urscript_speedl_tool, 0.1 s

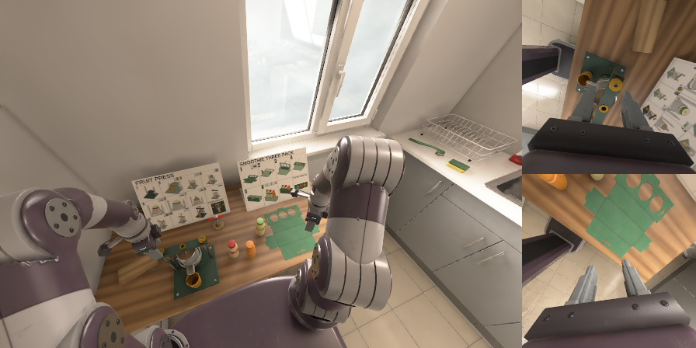R 198 634 357, 0 100 -1, 38 1 93, 46. L -371 625 249, 0 100 0, -50 0 87, 46. Base. Camera 881, 0 71 71, 100 0 0

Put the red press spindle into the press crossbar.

speedl(in_tool([0.000, 0.000, 0.000, 0.00, 0.00, 0.00]), a=5) # right
rq_move(130) # right
speedl(in_tool([-0.231, 0.148, 0.030, 0.01, 0.01, 0.37]), a=5) # left
rq_move(130) # left
set_base([0.000, 0.000, 0.00])
